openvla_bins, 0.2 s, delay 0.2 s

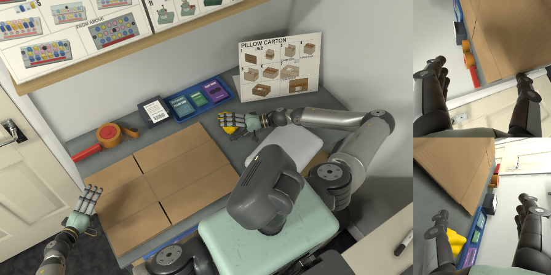R 91 -34 1390, -93 21 30, -37 -51 -78, 126, tips 0 -75 145, 23 73 146, 0 73 147, -23 73 147. L -433 255 1246, 24 -51 83, -18 81 56, 126, tips 0 76 144, 23 -73 146, 0 -73 147, -23 -73 147. Camera 1258, 1 -56 -83

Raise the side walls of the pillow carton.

130 128 128 128 128 129 255 128 128 128 128 128 128 128 128 128 128 128 128 120 131 124 128 128 128 204 128 129 128 128 128 128 128 128 128 128 128 128
